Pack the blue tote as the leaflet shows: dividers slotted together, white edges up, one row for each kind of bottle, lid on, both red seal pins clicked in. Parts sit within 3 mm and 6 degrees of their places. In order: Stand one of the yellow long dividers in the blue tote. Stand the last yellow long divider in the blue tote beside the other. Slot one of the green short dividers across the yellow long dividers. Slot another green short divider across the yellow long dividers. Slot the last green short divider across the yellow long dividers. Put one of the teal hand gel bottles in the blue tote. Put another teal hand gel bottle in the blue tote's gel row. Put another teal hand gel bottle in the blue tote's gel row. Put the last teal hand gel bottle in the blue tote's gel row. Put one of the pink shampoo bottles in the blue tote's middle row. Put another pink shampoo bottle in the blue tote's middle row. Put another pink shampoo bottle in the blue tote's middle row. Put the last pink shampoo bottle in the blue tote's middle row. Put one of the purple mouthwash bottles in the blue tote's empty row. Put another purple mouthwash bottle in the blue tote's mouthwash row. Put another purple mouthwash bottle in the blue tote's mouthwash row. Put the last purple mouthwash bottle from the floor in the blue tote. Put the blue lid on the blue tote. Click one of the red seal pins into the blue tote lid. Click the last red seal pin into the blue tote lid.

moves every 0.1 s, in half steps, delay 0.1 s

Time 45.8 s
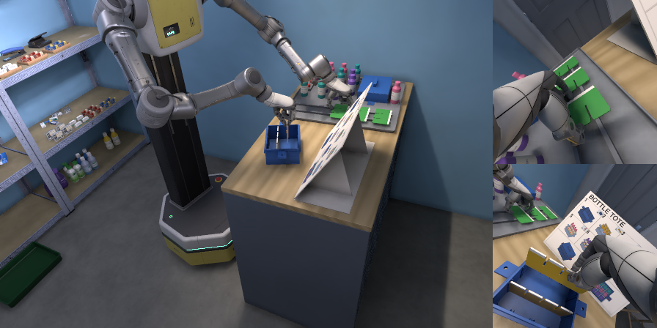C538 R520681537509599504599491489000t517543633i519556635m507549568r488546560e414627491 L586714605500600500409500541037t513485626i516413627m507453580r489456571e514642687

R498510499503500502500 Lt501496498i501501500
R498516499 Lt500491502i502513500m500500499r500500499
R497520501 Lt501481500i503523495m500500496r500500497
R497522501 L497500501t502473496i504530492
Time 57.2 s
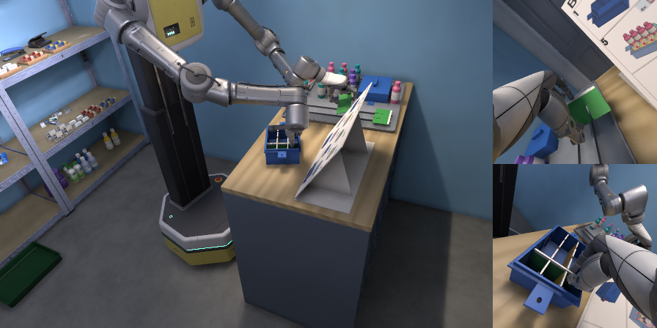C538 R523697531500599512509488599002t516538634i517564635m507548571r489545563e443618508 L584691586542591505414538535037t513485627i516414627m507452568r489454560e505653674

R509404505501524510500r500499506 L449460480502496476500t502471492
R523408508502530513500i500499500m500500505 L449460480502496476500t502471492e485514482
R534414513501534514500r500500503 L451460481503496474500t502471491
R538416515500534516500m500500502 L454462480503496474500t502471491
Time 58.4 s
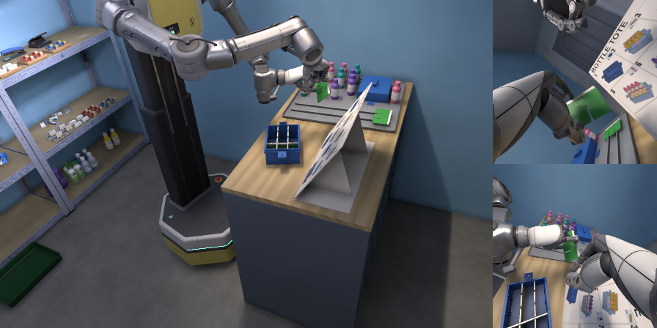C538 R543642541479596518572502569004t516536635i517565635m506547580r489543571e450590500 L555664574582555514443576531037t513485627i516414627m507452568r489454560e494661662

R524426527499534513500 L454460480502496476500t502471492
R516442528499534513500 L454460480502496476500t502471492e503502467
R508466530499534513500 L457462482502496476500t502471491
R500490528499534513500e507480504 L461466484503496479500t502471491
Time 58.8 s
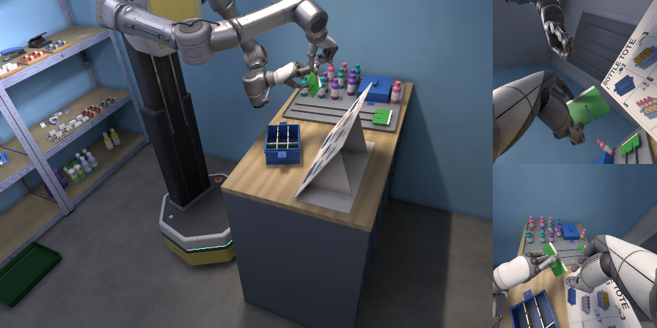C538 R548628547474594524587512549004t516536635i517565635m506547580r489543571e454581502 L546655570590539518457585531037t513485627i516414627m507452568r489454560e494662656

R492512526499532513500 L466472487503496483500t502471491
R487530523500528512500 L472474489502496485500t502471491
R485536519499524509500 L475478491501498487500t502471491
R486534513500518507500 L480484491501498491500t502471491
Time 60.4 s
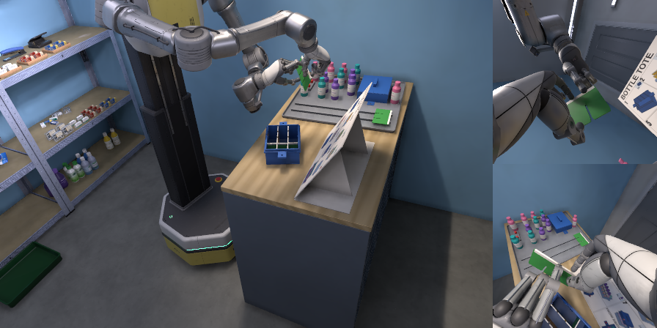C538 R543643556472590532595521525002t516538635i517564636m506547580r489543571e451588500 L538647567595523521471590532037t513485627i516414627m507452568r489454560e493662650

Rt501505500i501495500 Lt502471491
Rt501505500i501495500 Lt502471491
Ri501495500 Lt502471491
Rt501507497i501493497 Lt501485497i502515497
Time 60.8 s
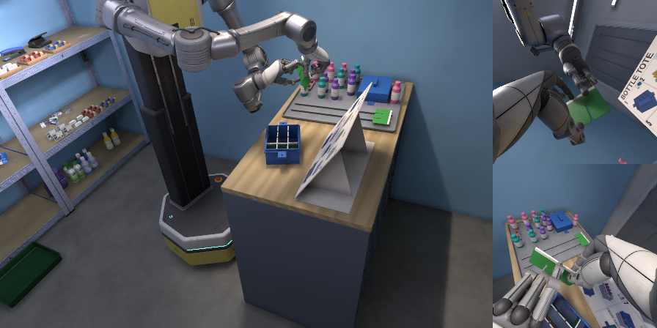C538 R543643557471590532594521526000t517543635i518559636m506547580r489543571e451588500 L538647567595523521471590532037t513485627i516414627m507452568r489454560e493662650

Rt502519492i503481491m501500497r500500497 Lt500499500i500499500
Rt504530485i506471484 L496496500t500501501i500499501
Rt504533483i507469483m500500496r500500497
Rt504532484m500500497r500500497 L481494496
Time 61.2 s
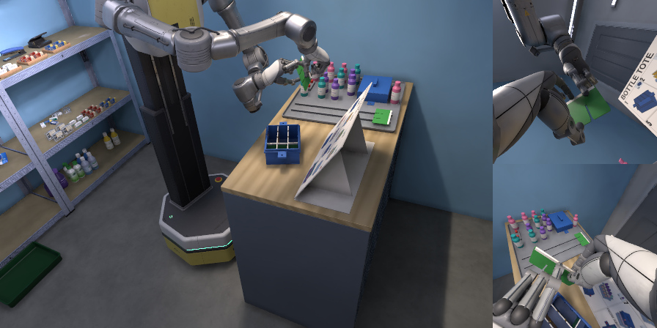C538 R543643557471590532594521526000t518545634i518558635m507547577r490543569e451588500 L537646567595523521471590531037t513486627i516413627m507452568r489454560e493662650

Rt504531484m500500497r500500497 L458490492
R494502499501496498500t503531484m500500497r500500497 L432484486i500499501m500501504r500501503e458514476
R489510496501490494500t503531484m500500497r500500497 L410476481m500501506r500501506e436520468
R483520493501480491500t503531484m500500497r500501497 L404478482499500502500m500500506r500501507e433520468
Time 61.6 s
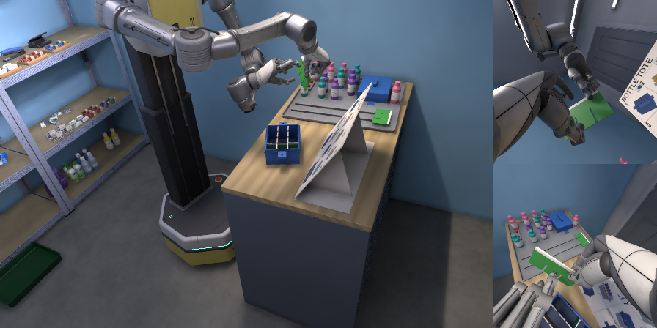C538 R543644556471591531594520528000t518545634i518558635m507547573r490543565e451589500 L527644565595524521470590531038t513486628i516412628m507452570r489454561e485665646

R479528488500472488500t503531484m500500497r500501497 L412484489499502506500m500500507r500501506e443514474
R479534488499468486500t503531484m500500497 L457500510498502515500m500500506r500501505e467510502
R479534488500468484500t503531484m500501497r500501498 L526522536498504524500m500501505r500501504
R478536490500468484500t503531484 L575538550498504527500
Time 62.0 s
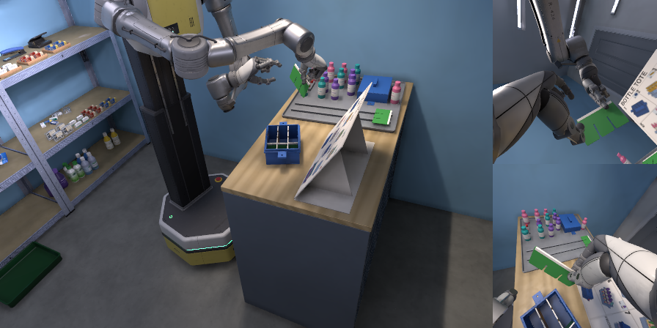C538 R539651553475593525588511547000t518545634i518558635m507547570r489544562e447595498 L514643564593532520463588531038t513486628i516412629m507453578r489456569e477668647

R480534491500466484500t503531484m500501498r499501499 L589542553498504527500r500501501
R476534489501466487500t503531484r499502499 L588542551496506528500e529490565
R474536485501468487500t503531485 L588542548496506528500e533486563
R475534483500468484500t503530485 L591540543497504529500e533484556
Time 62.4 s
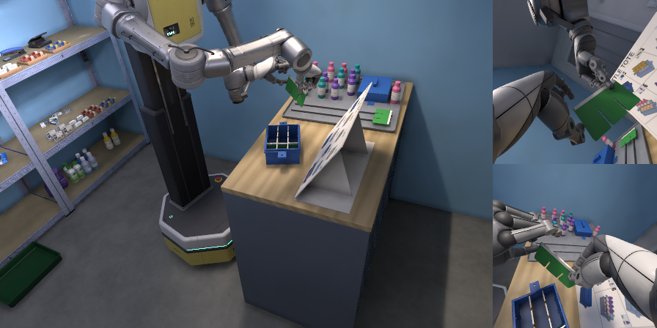C538 R535659551480596520574502567000t518545634i518558635m507549568r489546560e444602497 L533653575585551515447579531038t513486627i516412629m507453580r489457571e482666662

R475534483500466484500t503530485 L591542538497504529500e532482548
R476534486499466486500t503530485 L592542537496506528500e535480543
R476534486499466486500t503530485 L596542534496506528500e538478538
R476532486499466486500t503530485 L598542531497506529500e543476529
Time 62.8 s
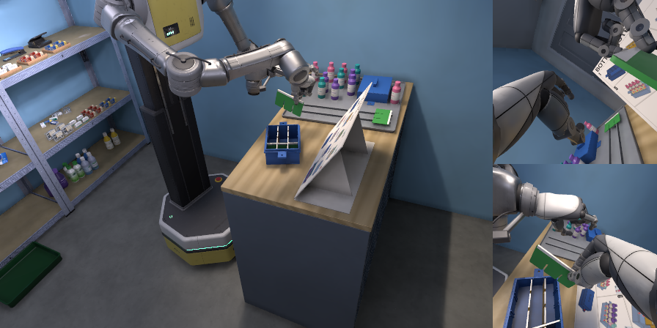C538 R531667547487598515555494583000t518545634i518558635m507549568r489547560e441607498 L553664583573568512433567532038t513486627i516412629m507453580r489457571e489662671

R474534485501466487500t503530485 L599542524497504529500e546474520
R474534485501468487500t503530485 L599542520497504529500e550474513
R476532486499468486500t503530485 L601540517496506528500e553472508
R479530488499470486500t503530485 L603540513496506528500e556470500
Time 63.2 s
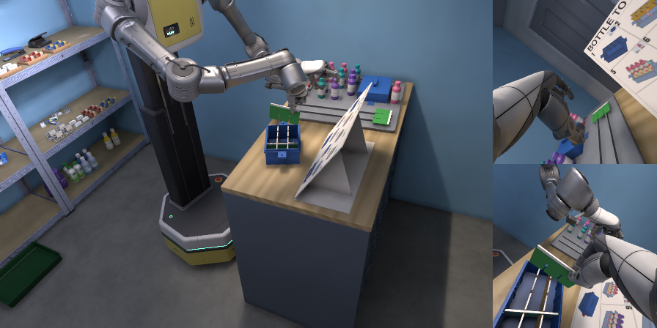C538 R526674544495599513532489594000t518545634i518558635m507549568r489547560e439612498 L574674588557582509421551534038t513486627i516412629m507453580r489457571e499657675

R483526493499476490500t503530485 L602540510496504528500e560466488
R490522494500480493500t503530485 L603540506497504529500
R493516496500484493500t503530485 L603540501497506529500
R494510499500490496500t503530485 L603540497496506528500
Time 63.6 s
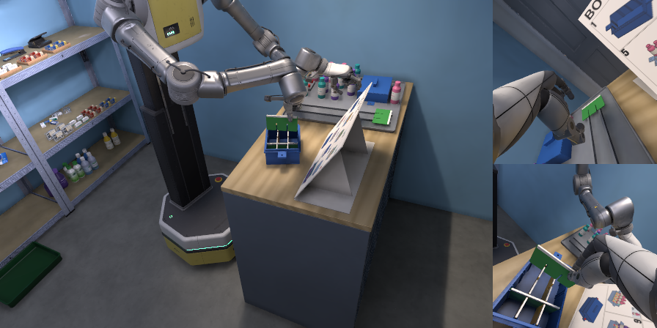C538 R524680542500599512514488598000t518545634i518558635m507549568r489547560e439614500 L596685589538592506413534536038t513486627i516412629m507453580r489457571e512649671

Rt503530485 L601542493496504528500
Rt503530485 L596544493496504528500
R496498500t503530485 L589546493497504526500
Rt503530485 L576546495496504523500
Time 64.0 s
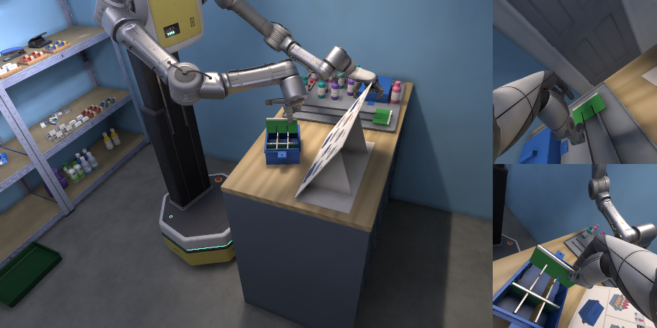C538 R524681542501599512511488599000t518545634i518558635m507549568r489547560e440614501 L616696587518598503409516539038t513486627i516412629m507453580r489457571e525640658

Rt503530485i507468482 L558546496497504521500
Rt503530485 L538544499497502517500
Rt503530485 L521538500497502512500
Rt503530485 L508524502498500508500
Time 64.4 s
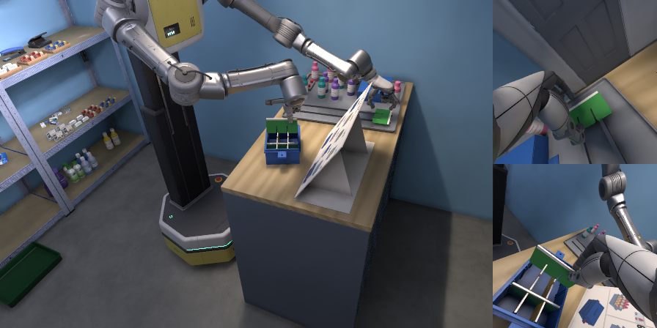C538 R524681542501599512511488599000t518545634i518558635m507549568r489547560e439615501 L627708586502600501409502541038t513486627i516412629m507453580r489457571e531632641

Rt503530485 L500506500
Rt503530485 L496496502500500500500
Rt503530485
Rt503530485 L495496501
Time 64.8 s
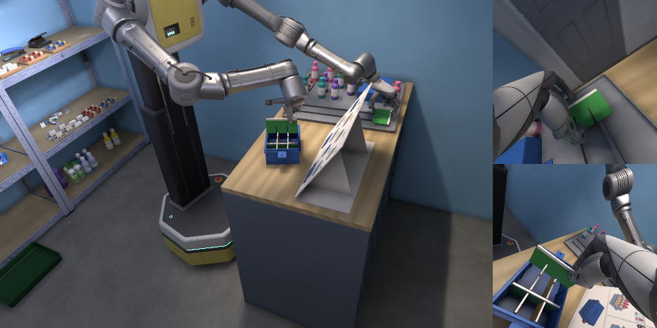C538 R524681542501599512511488599000t518545634i518558635m507549568r489547560e439615501 L628710586500600500409500541038t513486627i516412629m507453580r489457571e532631639

Rt503530485
R498498499498498499500t503530485 L494500499
R498500499498494499500t503530485 L494510499
R498502499497492501500t503530485 L496516500
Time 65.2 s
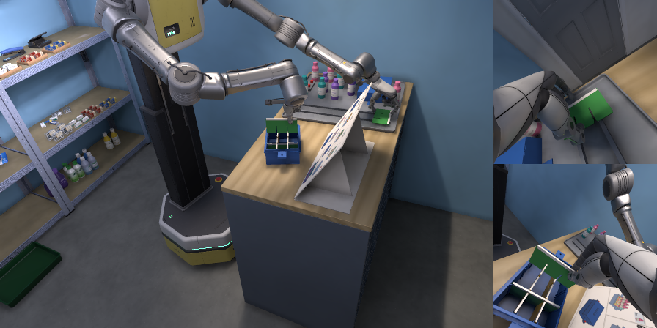C538 R524681542501599512510488599000t518545634i518558635m507549568r489547560e440614501 L628711586500600500409500541038t513486627i516412629m507453580r489457571e532631637

R500500500497492501500t503530485 L494516499
R500504500497492501500t503530485 L494510499t501497496i500503496
R496512500t503530485 L493504500t501495495i500505495
R495520501t503530485 Li500503497
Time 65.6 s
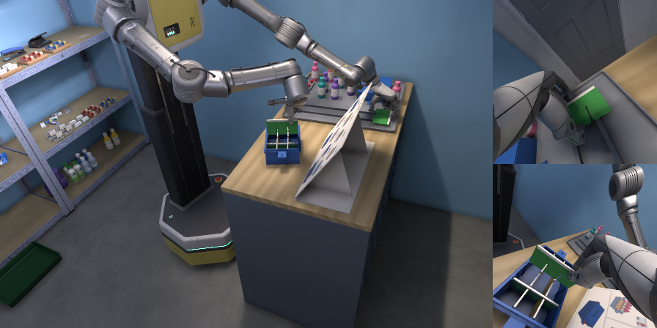C538 R524683542500599510504490599000t518545634i518558635m507549568r489547560e443614504 L628714586500600500409500541037t513486625i516413627m507453580r489457571e532629630

R497522501t503530485 Lt500493501i501507501m500500499r500500499
R498522499t503530485 L492498502t500494502i502510502m500500497r500499498
R497526501t503530485 Lt501491500i502512499r500500497
R495536501t503530485 L486496504t501489499m500500497r500500497
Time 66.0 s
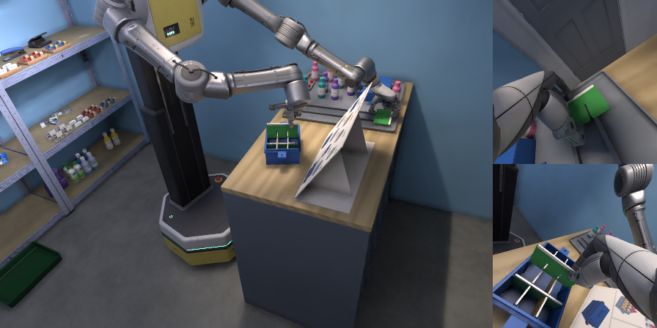C538 R525688542500599510504490599000t518545634i518558635m507549568r489547560e444616507 L629714586500600499409500541036t513486626i516414627m507453578r489456570e532628629

R496542500t503530485e511510525 L485488503501500498500t501488498i501512497m500500497r500500497
R492552498t504530485i507469483e511512529 L479474504500500496500t501487498r500499498
R492566498t504530485 L472466500501500491500t501486497i501513497m500499498r500499498
R493564500t503529485 L463464500503500488500t501485497i502514497
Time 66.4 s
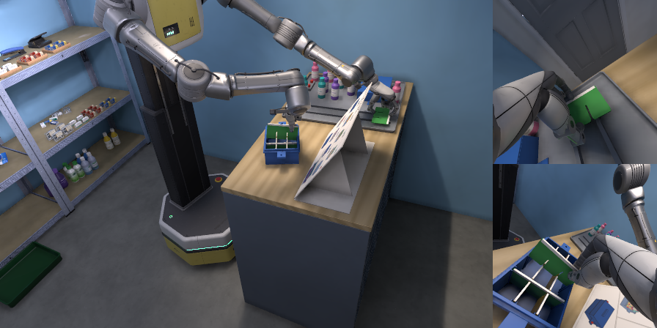C538 R525694542501599510504490599000t518547633i518559635m507549568r489547560e446618511 L626711586503600500409502541036t513486626i516414627m507453575r489456566e529634642

R493556500t503529485 L452466500503500483500t501484497i502515496m500499499
R491548499t501516494i503483493 L446466501502500480500t501483497i502516496m500500499r500500499e466536571
Rt500501500i500501500 L444470500500498479500t502482497i502517496e464534562
Rt500499500 L445474499500498479500t502481496i502518495m500500499e459534551
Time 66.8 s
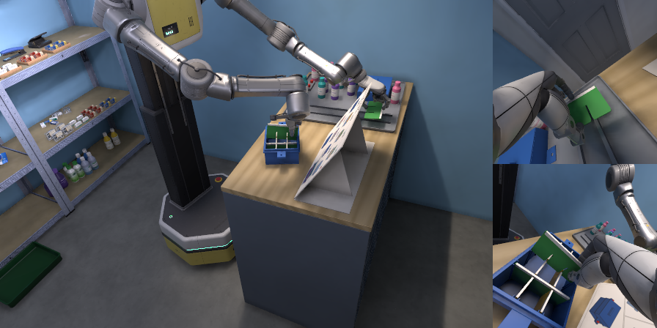C538 R525697542501599511503489599000t518545633i518558635m507549564r489547560e448618514 L616703587516599502410514541037t513486626i517414627m507452573r489455565e522642658

Rm500500503 L445476499502500480500t502480496i502519495m500500499r500499499
R490542494499502502500i500503500m500500503 L445476496502500480500t502479496i502520495m500500498
Rt501504498m500500504 L445476496503498479500t502478495r500499499
R491526492t500500498i499506500m500500505 L444476493503498479500t502477495i502521494r500500499
